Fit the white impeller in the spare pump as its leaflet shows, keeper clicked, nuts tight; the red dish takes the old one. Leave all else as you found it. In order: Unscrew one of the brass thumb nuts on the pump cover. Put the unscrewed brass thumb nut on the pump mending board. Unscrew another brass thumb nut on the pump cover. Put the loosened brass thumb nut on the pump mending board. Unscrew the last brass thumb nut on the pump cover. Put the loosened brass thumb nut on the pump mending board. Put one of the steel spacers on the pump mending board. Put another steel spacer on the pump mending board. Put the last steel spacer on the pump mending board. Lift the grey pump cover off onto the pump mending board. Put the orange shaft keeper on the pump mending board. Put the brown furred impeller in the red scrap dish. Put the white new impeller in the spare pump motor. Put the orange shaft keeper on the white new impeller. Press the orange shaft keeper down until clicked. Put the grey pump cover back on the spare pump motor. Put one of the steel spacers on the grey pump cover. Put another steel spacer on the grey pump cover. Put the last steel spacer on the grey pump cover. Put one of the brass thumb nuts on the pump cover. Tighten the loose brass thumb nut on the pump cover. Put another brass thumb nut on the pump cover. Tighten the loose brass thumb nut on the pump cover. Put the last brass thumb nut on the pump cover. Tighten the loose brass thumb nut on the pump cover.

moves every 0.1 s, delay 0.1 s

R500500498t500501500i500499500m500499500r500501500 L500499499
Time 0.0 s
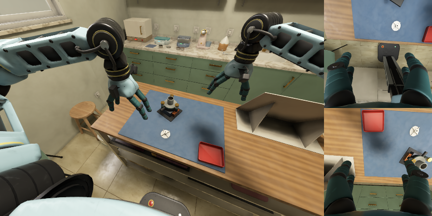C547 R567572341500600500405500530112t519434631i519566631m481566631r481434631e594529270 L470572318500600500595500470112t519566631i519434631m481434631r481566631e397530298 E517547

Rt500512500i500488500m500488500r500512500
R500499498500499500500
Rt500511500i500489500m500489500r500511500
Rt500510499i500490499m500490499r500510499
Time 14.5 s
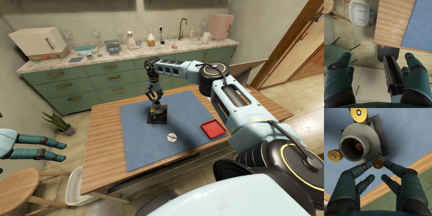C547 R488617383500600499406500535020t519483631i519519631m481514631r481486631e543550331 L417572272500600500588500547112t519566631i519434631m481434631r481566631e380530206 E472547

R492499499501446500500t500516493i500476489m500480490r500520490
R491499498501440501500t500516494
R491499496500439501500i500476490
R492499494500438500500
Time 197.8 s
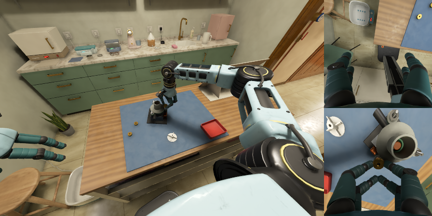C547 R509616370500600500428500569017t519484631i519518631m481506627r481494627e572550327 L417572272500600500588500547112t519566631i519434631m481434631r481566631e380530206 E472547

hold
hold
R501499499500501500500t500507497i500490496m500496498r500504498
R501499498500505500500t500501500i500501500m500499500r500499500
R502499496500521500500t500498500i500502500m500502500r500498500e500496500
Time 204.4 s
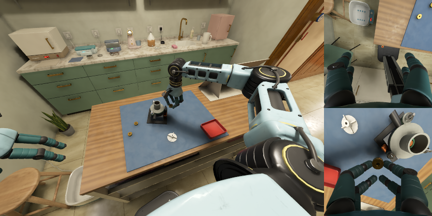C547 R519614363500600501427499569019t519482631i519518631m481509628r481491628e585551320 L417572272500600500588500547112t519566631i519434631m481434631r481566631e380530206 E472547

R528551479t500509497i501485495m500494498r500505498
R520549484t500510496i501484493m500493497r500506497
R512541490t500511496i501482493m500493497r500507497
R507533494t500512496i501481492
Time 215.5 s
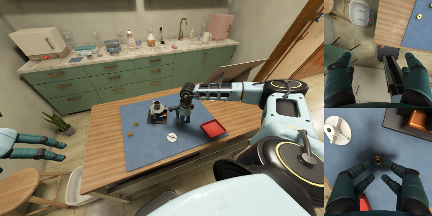C547 R530632352500600500482500598029t519477631i519522631m481518630r481481631e593555315 L417572272500600500588500547112t519566631i519434631m481434631r481566631e379530206 E472547

R482459497500525500500
R476462496500536500500m500501500e487488510 Le500500502
R472467495500543499500
R469472495500547500500
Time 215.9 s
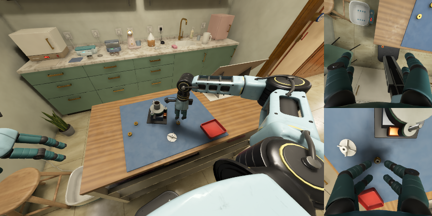C547 R523619352500600500517500599026t519479631i519521631m481520630r481480631e590552317 L416572272500600500588500547112t519566631i519434631m481434631r481566631e379530206 E472547

R468476495499549500500
R466479495500550500500
R465481496500551500500
R463484496500552500500e470490515
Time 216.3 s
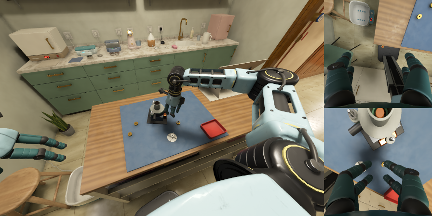C547 R511612351501600500568500574026t519479631i519521631m481520630r481480631e582549322 L417572272500600500588500547112t519566631i519434631m481434631r481566631e379530206 E472547

R463486497500552501500
R462487498500552501500
R461488500500551500500
R461491502500549500500
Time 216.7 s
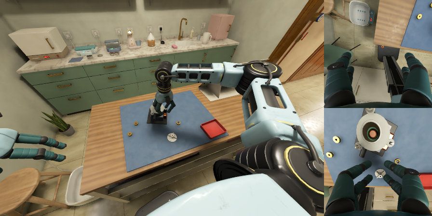C547 R499608350500600500597500523026t519479631i519521631m481520630r481480631e571546327 L417572272500600500588500547112t519566631i519434631m481434631r481566631e380530206 E472547

R463493503500545500500
R468496503501537501500
R473498503501529501500
R480502502501518501500
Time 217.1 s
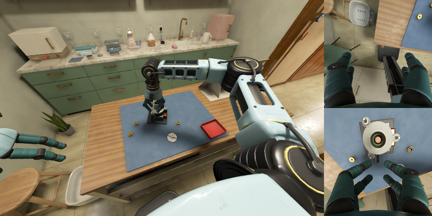C547 R487606352501600500597499477026t519479631i519521631m481520630r481480631e560545330 L417572272500600500588500547112t519566631i519434631m481434631r481566631e380530206 E472547

R486504500
R493505499500504500500
R497504499
hold
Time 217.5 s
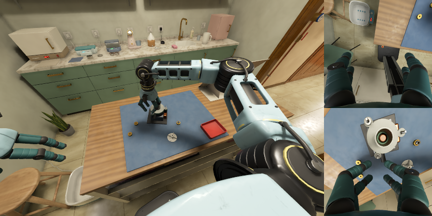C547 R483608352501600499595499468026t519479631i519521631m481520630r481480631e557546330 L417572272500600500588500547112t519566631i519434631m481434631r481566631e380530206 E472547

R501501499
hold
hold
R501504499501499501500t500502500i500497500m500498500r500502500
R500510499t500505498i500493498m500493498r500507498
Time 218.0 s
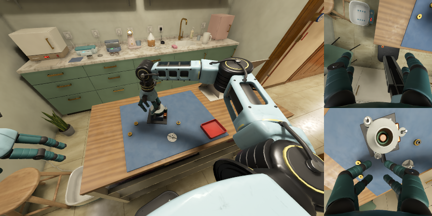C547 R483608352500600500595500468025t519479631i519520631m481520630r481480631e557546330 L417572272500600500588500547112t519566631i519434631m481434631r481566631e380530206 E472547

R501519499t500501500i500498500m500498500r500502500
R501525500t500504499i500494499m500494499r500506499
R501527501t500498501i500503501m500503501r500497501
R501524500m500503501r500497501
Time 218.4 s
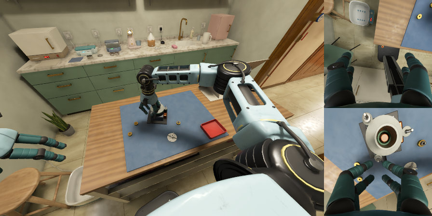C547 R483615352500600500595500469017t519483630i519516630m481516630r481484630e556549331 L417572272500600500588500547112t519566631i519434631m481434631r481566631e380530206 E472547

R501518499
R501511498
hold
hold
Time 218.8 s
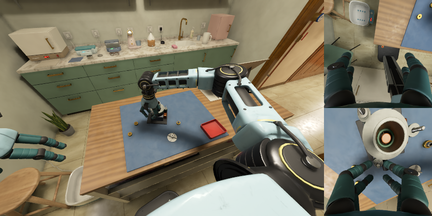C547 R483620352500600500595500469023t519481631i519519631m481519631r481481631e556551331 L417572272500600500588500547112t519566631i519434631m481434631r481566631e380530206 E472547

hold
Rt500504500i500496500m500496500r500504500
R501499500
Rt500504500i500496500r500505500
Rt500504500i500496500m500496500r500504500
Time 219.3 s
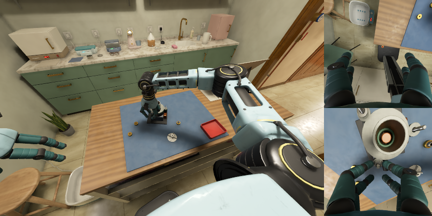C547 R483621352500600500595500469016t519484631i519516631m481516631r481484631e556551331 L417572272500600500588500547112t519566631i519434631m481434631r481566631e380530206 E472547

Rt500504500i500496500m500496500r500504500
Rt500504500i500501500r500504500
R500500499t500499500i500501500m500496500r500504500
Rm500496500r500504500
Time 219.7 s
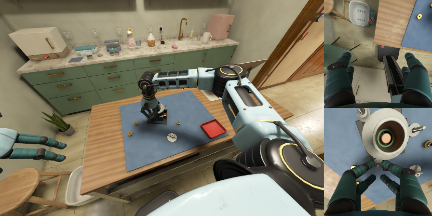C547 R483620352500600500595500469014t519486631i519517631m481512631r481489631e556551331 L417572272500600500588500547112t519566631i519434631m481434631r481566631e380530206 E472547

Rm500496500r500504500
Rm500496500r500504500
Rm500496500r500499500
Rm500496500
Rt500501500i500498500m500499500r500501500
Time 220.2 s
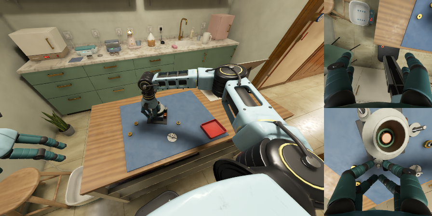C547 R483621352500600500595500469016t519485631i519517631m481506631r481491631e556551331 L417572272500600500588500547112t519566631i519434631m481434631r481566631e380530206 E472547

Rt500504499i500493498m500496498r500507498
Rt500506498i500491497m500494497r500510497
R501499500i500491497
R501495500r500508497e498494500
R500490500e498493500
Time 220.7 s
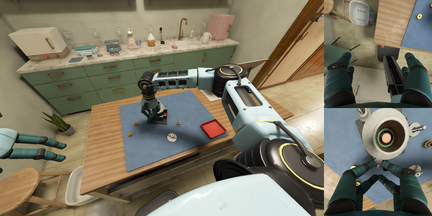C547 R483620352500600500595500469011t519487630i519515631m481506630r481494631e556551331 L417572272500600500588500547112t519566631i519434631m481434631r481566631e380530206 E472547

R500483499
R500479498
R500476498
R497477496
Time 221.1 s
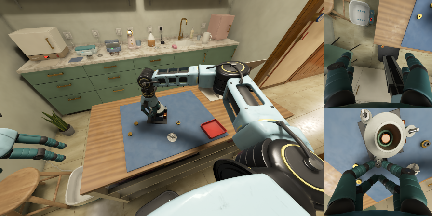C547 R483615352500600500595501469011t519487630i519514631m481506630r481494631e556548330 L417572272500600500588500547112t519566631i519434631m481434631r481566631e380530206 E472547

R489483490
R478491482
R466501472
R457509465
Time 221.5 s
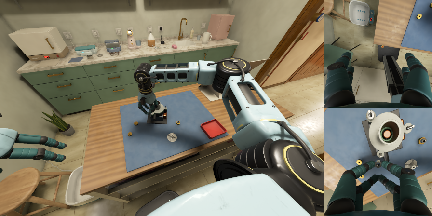C547 R479610349500600501595500469011t519487630i519514631m481506630r481494631e551546331 L417572272500600500588500547112t519566631i519434631m481434631r481566631e380530206 E472547

R451518460
R449525459
R452531462
R459534466
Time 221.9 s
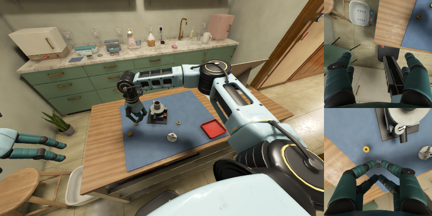C547 R462616336501600500595500469011t519487630i519514631m481506630r481494631e536550330 L417572272500600500588500547112t519566631i519434631m481434631r481566631e380530206 E472547

R470534475
R480532483
R490525491
R496518495
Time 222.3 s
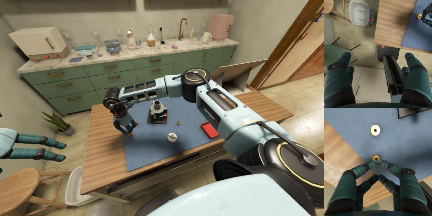C547 R452627328501600500595499469011t519487630i519514631m481506630r481494631e526556327 L417572272500600500588500547112t519566631i519434631m481434631r481566631e380530206 E472547

R500511498
R501507498
hold
R501501499
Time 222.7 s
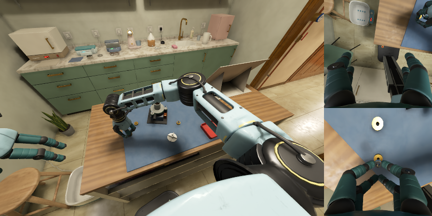C547 R451631328500600500595500469011t519487630i519514631m481506630r481494631e526557327 L417572272500600500588500547112t519566631i519434631m481434631r481566631e380530206 E472547

hold
hold
R501504499
R501508499
R501513499
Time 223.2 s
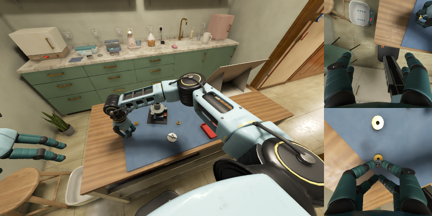C547 R451632327500600500595500469011t519487630i519514631m481506630r481494631e525558327 L417572272500600500588500547112t519566631i519434631m481434631r481566631e380530206 E472547

R502515500
R502513500
R502509500
hold
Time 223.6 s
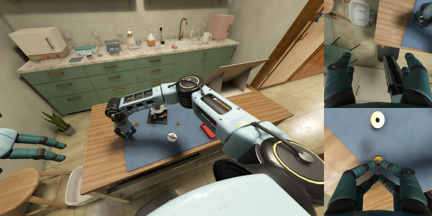C547 R451637328500600500595500469011t519487630i519514631m481506630r481494631e525560326 L417572272500600500588500547112t519566631i519434631m481434631r481566631e380530206 E472547

hold
hold
hold
Rt500503499i500495498m500495498r500505498
Rt500501499i500498499m500498499r500502499
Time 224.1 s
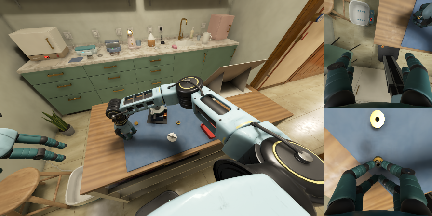C547 R451637328500600501595500469011t519487630i519514630m481506630r481494631e525560326 L417572272500600500588500547112t519566631i519434631m481434631r481566631e380530206 E472547

Rt500499500i500501500m500501500r500499500
Rt500497500i500503500m500503500r500497500
R501496499t500495500i500505500m500505500r500495500
R502489500500501500500t500491500i500510501m500513500r500487500e501492501
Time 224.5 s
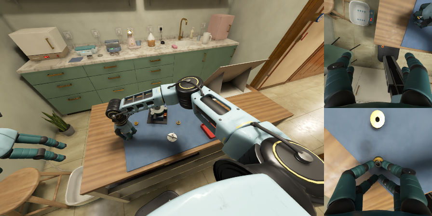C547 R451638328500600501595500469014t519485630i519515630m481508631r481492631e525560326 L417572272500600500588500547112t519566631i519434631m481434631r481566631e380530206 E472547

R503477503500503500500i500511501e502486502
R506468508500507500500t500497501i500503501
R510463516500517500500r500495500
R514463524500528500500i500497500
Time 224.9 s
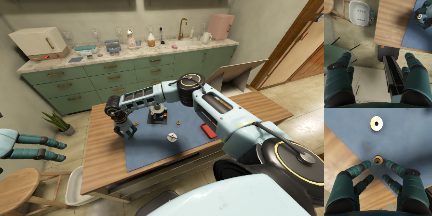C547 R452631329500600501593500464030t519477631i519524631m481520631r481481631e527556327 L417573272500600500588500547112t519566631i519434631m481434631r481566631e380530206 E472547

R517466532500538500500t500501500
R518470536500544500500
R519474538499547500500
R520477539499549500500
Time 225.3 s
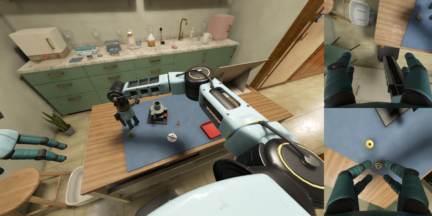C547 R457620340500600501570501428027t519479631i519521631m481521631r481479631e533551329 L417573272500600500588500547112t519566631i519434631m481434631r481566631e380530206 E472547

R521480540500549500500
R523482541500550500500
R524484542500550500500
R525485542500550500500
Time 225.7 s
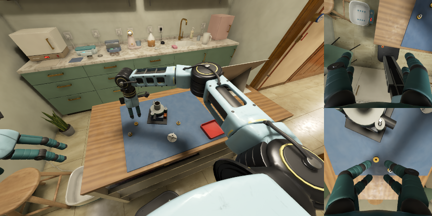C547 R464613353500600500520500402027t519479631i519521631m481521631r481479631e537549330 L417573272500600500588500547112t519566631i519434631m481434631r481566631e380530206 E472547

R527486543500549500500
R528487542501549500500
R529489541501547500500
R530491539500544499500
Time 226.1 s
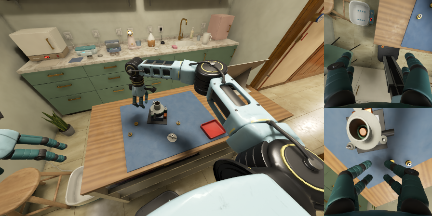C547 R472609368500600500463500407027t519479631i519521631m481521631r481479631e540548330 L417573272500600500588500547112t519566631i519434631m481434631r481566631e380530206 E472547

R528494535500537500500
R524496529500529500500
R518500522501518500500
R513503515501510500500
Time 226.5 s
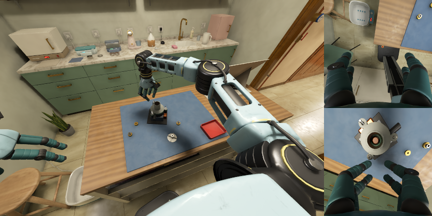C547 R481607379500600499428499430027t519479631i519521631m481521631r481479631e540548330 L417573272500600500588500547112t519566631i519434631m481434631r481566631e380530206 E472547

R507504509
R503504504
hold
hold
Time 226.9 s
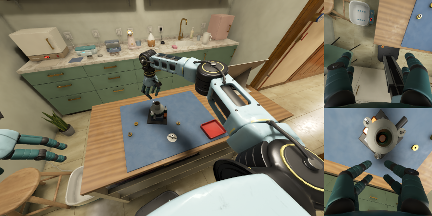C547 R483609383500600500424500435027t519479631i519521631m481521631r481479631e540549330 L417573272500600500588500547112t519566631i519434631m481434631r481566631e380530206 E472547

R501500499
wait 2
R501504499t500502499i500496499m500497499r500504499
R501510499t500506499i500491498m500492498r500509498
R501518499t500502499i500497499m500498499r500503499
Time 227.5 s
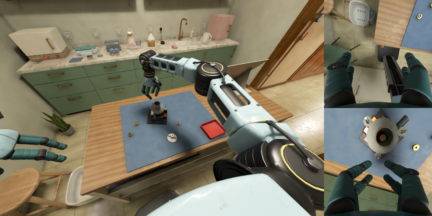C547 R483609383500600500424500434024t519480631i519520631m481520630r481480631e540549330 L417573272500600500588500547112t519566631i519434631m481434631r481566631e380530206 E472547

R502525499500499500500t500504499i500494498m500494499r500506498
R502526498t500498501i500504501m500503502r500496501
R502524498
R501517498
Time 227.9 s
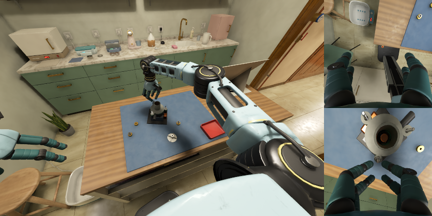C547 R483617383500600500425500434018t519482630i519516630m481516630r481484630e539553330 L417573272500600500588500547112t519566631i519434631m481434631r481566631e380530206 E472547

R501510499500500500500
R501505499
Rm500501500
hold
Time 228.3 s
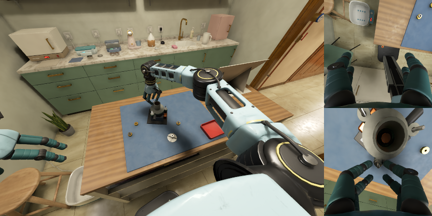C547 R484621383500600500425500434023t519481631i519519631m481519631r481481631e539555330 L417573272500600500588500547112t519566631i519434631m481434631r481566631e380530206 E472547

hold
R500499498t500505500i500496500m500494500r500504500
R500499498500499500500
Rt500505500i500496500r500504500
Rt500505500i500496500m500494500r500504500
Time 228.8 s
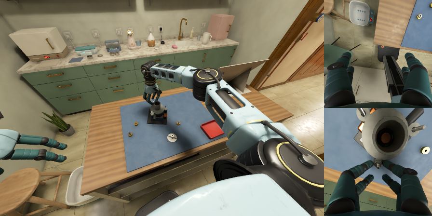C547 R483621383500600500425500433016t519484631i519517631m481515632r481483631e538555330 L417573272500600500588500547112t519566631i519434631m481434631r481566631e380530206 E472547

Rt500500499i500501500m500494500r500504500
Rm500494499r500504500
Rm500494500r500504501
Rm500495500r500504500
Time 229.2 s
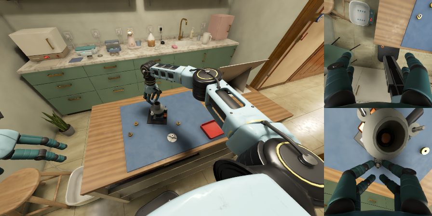C547 R483621383500600500426500433016t519485631i519517631m481509631r481488631e538555330 L417573272500600500588500547112t519566631i519434631m481434631r481566631e380530206 E472547

Rt500499501m500496500r500505500
Rr500506500
hold
Rt500503499i500496499m500495498r500504498
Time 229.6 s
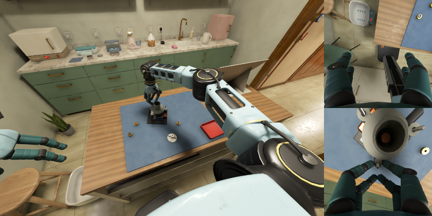C547 R483621383500600500426500433018t519484631i519518631m481506632r481492632e538555330 L417573272500600500588500547112t519566631i519434631m481434631r481566631e380530206 E472547

Rt500507497i500491497m500490495r500508495
Rt500506500i500495500m500498499r500504499
Rt500501500i500499500m500496499r500504499
R501499499t500503499i500494498m500492497r500509497
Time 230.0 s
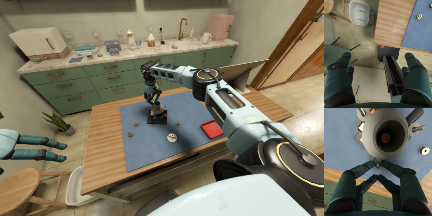C547 R483621383500600500426500433013t519487631i519516631m481505631r481492631e538555330 L417573272500600500588500547112t519566631i519434631m481434631r481566631e380530206 E472547

R501495499t500504498i500492497m500490496r500510496
R501490499500501500500t500505498i500491497m500489495r500511495
R501483499
R501478498
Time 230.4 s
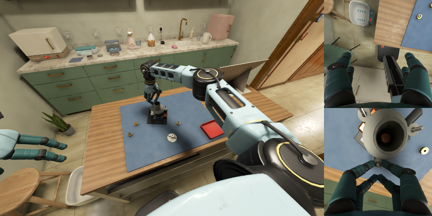C547 R483619383500600500425500433012t519487631i519515631m481505632r481493631e539553330 L417573272500600500588500547112t519566631i519434631m481434631r481566631e380530206 E472547

R500475497
R497475495
R489480487
R480486477e494490498
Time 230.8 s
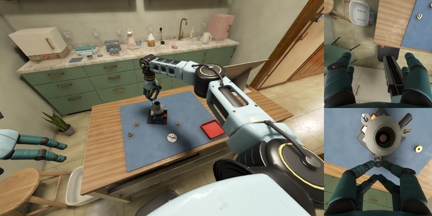C547 R483612382500600500425500434012t519487631i519515631m481505632r481493631e539550330 L417573272500600500588500547112t519566631i519434631m481434631r481566631e380530206 E472547

R468495465
R460503457
R455513451
R455523450
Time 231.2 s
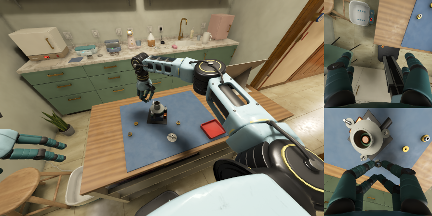C547 R472610371501600500425501434012t519487631i519515631m481505632r481493631e535547329 L417572272500600500588500547112t519566631i519434631m481434631r481566631e380530206 E472547

R460533455
R467540462
R478541473
R487538483
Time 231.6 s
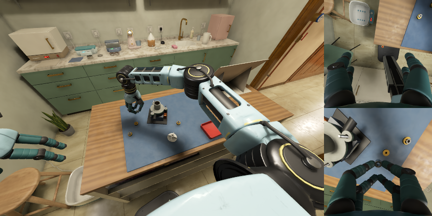C547 R458621357501600500425501434012t519487631i519515631m481505632r481493631e527553327 L417572272500600500588500547112t519566631i519434631m481434631r481566631e380530206 E472547

R495529492
R498520496
R501511499
R501506500
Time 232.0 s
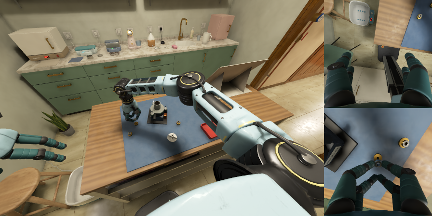C547 R456630354501600500425500434012t519487631i519515631m481505632r481493631e525557326 L417572272500600500588500547112t519566631i519434631m481434631r481566631e380530206 E472547

R501503500
hold
hold
hold
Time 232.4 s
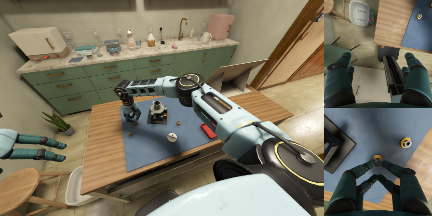C547 R456632354501600500425500434012t519487631i519515631m481505632r481493631e525558326 L417572272500600500588500547112t519566631i519434631m481434631r481566631e380530206 E472547

R501504500
R502509500
R502513501
R502515500
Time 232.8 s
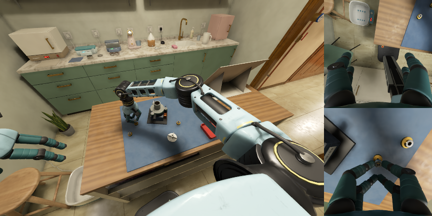C547 R456634354501600500425500434012t519487631i519515631m481505632r481493631e524559326 L417572272500600500588500547112t519566631i519434631m481434631r481566631e380530206 E472547

R501513500
R501509500
hold
hold
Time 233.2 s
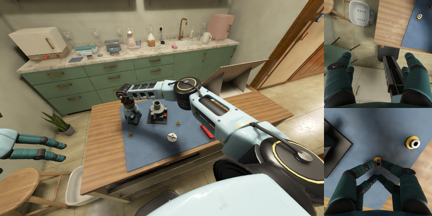C547 R456638355501600500425500434012t519487631i519515631m481505632r481493631e523561326 L417572272500600500588500547112t519566631i519434631m481434631r481566631e380530206 E472547

hold
hold
Rt500503499i500494498m500492497r500508497
R502501499500499500500t500501500i500498500m500497499r500503499
Rt500499500i500501500m500501500r500499500
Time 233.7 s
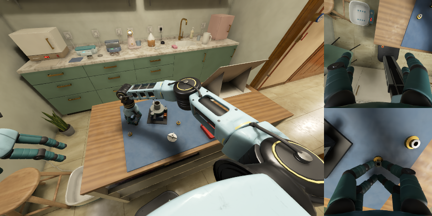C547 R455638355501600500425500434012t519486631i519515631m481505632r481493632e523561326 L417572272500600500588500547112t519566631i519434631m481434631r481566631e380530206 E472547

R502500499t500497500i500504500m500503500r500497500
R502495499t500495500i500506500m500505500r500495500
R502488499501501500500t500482500i500519500m500523499r500480499
R502476500t500482500i500521500m500524499r500478499
